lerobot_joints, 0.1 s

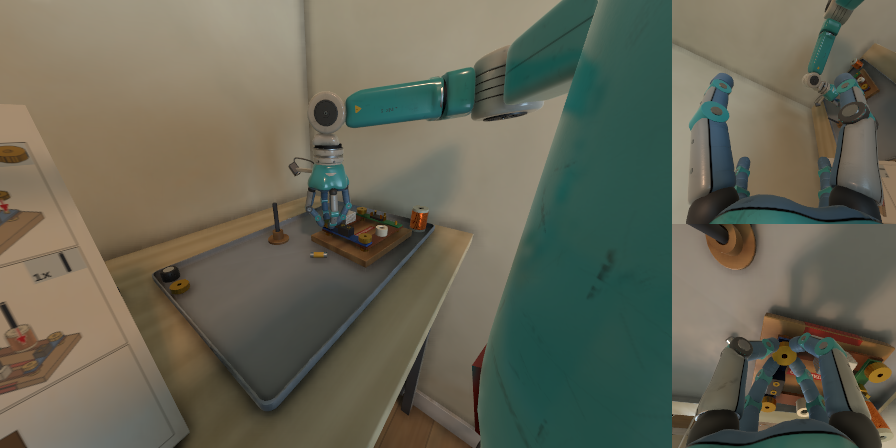R joints 44 76 -49 102 -98 83 -20, 433 -421 55, 0 0 -100, -58 -82 0, 20, tips 0 -16 123, 17 0 122, 0 17 123, -16 0 122. L joints 62 39 -28 139 -121 51 -73, 339 -20 424, 28 -96 -7, -92 -25 -29, 126, tips 0 73 123, 73 0 123, 0 -73 123, -73 0 123. Torso joints 425. Base. Head -51 24. Camera 135 -72 252, 57 -71 -41, -78 -62 0
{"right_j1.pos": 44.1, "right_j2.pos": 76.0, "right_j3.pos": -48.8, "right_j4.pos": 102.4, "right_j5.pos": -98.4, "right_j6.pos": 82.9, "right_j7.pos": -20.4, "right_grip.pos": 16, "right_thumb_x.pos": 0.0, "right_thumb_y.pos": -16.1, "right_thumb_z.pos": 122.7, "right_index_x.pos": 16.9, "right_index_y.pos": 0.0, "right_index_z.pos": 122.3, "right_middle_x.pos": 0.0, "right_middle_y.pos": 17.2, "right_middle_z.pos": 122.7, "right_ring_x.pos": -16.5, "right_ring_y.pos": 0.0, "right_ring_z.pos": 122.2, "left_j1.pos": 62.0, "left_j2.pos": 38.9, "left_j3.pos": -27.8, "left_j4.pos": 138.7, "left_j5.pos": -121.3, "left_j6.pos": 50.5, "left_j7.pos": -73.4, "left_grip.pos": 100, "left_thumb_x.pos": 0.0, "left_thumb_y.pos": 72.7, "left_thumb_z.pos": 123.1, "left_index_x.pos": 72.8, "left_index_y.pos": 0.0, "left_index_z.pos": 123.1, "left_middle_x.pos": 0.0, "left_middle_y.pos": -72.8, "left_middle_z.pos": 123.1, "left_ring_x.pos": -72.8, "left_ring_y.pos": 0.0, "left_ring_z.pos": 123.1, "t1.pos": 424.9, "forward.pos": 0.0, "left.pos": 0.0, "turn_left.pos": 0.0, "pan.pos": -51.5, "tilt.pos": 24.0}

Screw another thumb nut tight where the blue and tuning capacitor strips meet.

{"right_j1.pos": 43.3, "right_j2.pos": 75.5, "right_j3.pos": -47.4, "right_j4.pos": 102.6, "right_j5.pos": -98.9, "right_j6.pos": 83.9, "right_j7.pos": 9.7, "right_grip.pos": 4, "right_thumb_x.pos": 0.0, "right_thumb_y.pos": -4.2, "right_thumb_z.pos": 116.7, "right_index_x.pos": 0.9, "right_index_y.pos": 0.0, "right_index_z.pos": 113.5, "right_middle_x.pos": 0.0, "right_middle_y.pos": -0.7, "right_middle_z.pos": 113.3, "right_ring_x.pos": -0.9, "right_ring_y.pos": 0.0, "right_ring_z.pos": 113.5, "left_j1.pos": 62.0, "left_j2.pos": 38.8, "left_j3.pos": -27.8, "left_j4.pos": 138.7, "left_j5.pos": -121.3, "left_j6.pos": 50.6, "left_j7.pos": -73.3, "left_grip.pos": 100, "left_thumb_x.pos": 0.0, "left_thumb_y.pos": 72.7, "left_thumb_z.pos": 123.1, "left_index_x.pos": 72.8, "left_index_y.pos": 0.0, "left_index_z.pos": 123.1, "left_middle_x.pos": 0.0, "left_middle_y.pos": -72.8, "left_middle_z.pos": 123.1, "left_ring_x.pos": -72.8, "left_ring_y.pos": 0.0, "left_ring_z.pos": 123.1, "t1.pos": 424.9, "forward.pos": -0.1, "left.pos": 0.0, "turn_left.pos": 0.0, "pan.pos": -51.4, "tilt.pos": 23.9}
